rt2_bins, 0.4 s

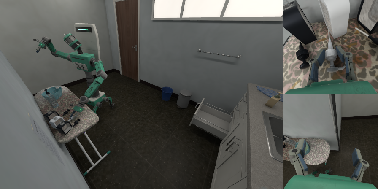R 357 -445 1210, 81 3 -58, -22 -91 -36, 116. L 724 556 751, 84 -5 -55, -5 -100 0, 32. Base. Camera 1066 1492 1560, -74 -35 -57, -44 90 2

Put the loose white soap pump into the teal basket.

0 128 128 128 128 128 128 0 121 130 150 128 128 128 201 128 128 128
